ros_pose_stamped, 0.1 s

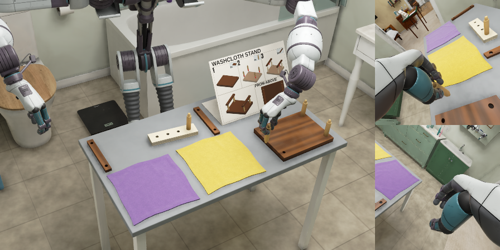R 578 -554 1120, 0 1 -100, 92 39 0, 40, tips 21 28 153, 34 88 155, 9 89 154. L 655 340 944, -1 -1 -100, -29 96 0, 10, tips 21 -42 153, 34 -71 154, 8 -74 155. Base. Camera 1981 -495 2221, -72 26 -64, 32 95 2
right_pose: {position: {x: 0.5781, y: -0.5542, z: 1.1201}, orientation: {x: -0.552, y: -0.834, z: -0.002, w: 0.003}}
right_gripper: {position: 0.0398}
right_thumb: {thumb_x: 0.0214, thumb_y: 0.0280, thumb_z: 0.1532}
right_index: {index_x: 0.0336, index_y: 0.0878, index_z: 0.1547}
right_middle: {middle_x: 0.0089, middle_y: 0.0887, middle_z: 0.1541}
left_pose: {position: {x: 0.6550, y: 0.3396, z: 0.9442}, orientation: {x: 0.144, y: -0.989, z: 0.002, w: 0.005}}
left_gripper: {position: 0.0100}
left_thumb: {thumb_x: 0.0215, thumb_y: -0.0418, thumb_z: 0.1532}
left_index: {index_x: 0.0336, index_y: -0.0708, index_z: 0.1543}
left_middle: {middle_x: 0.0085, middle_y: -0.0737, middle_z: 0.1545}
base: {forward: 0.0000, left: 0.0000, turn_left: 0.000}

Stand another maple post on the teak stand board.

right_pose: {position: {x: 0.5782, y: -0.5542, z: 1.1186}, orientation: {x: -0.552, y: -0.834, z: -0.002, w: 0.003}}
right_thumb: {thumb_x: 0.0215, thumb_y: 0.0278, thumb_z: 0.1532}
right_index: {index_x: 0.0338, index_y: 0.0880, index_z: 0.1539}
right_middle: {middle_x: 0.0097, middle_y: 0.0886, middle_z: 0.1545}
left_pose: {position: {x: 0.6828, y: 0.3838, z: 0.9321}, orientation: {x: 0.185, y: -0.983, z: 0.002, w: -0.001}}
left_gripper: {position: 0.0000}
left_thumb: {thumb_x: 0.0224, thumb_y: -0.0553, thumb_z: 0.1495}
left_index: {index_x: 0.0322, index_y: -0.0642, index_z: 0.1519}
left_middle: {middle_x: 0.0082, middle_y: -0.0662, middle_z: 0.1516}
base: {forward: 0.0000, left: 0.0001, turn_left: 0.000}
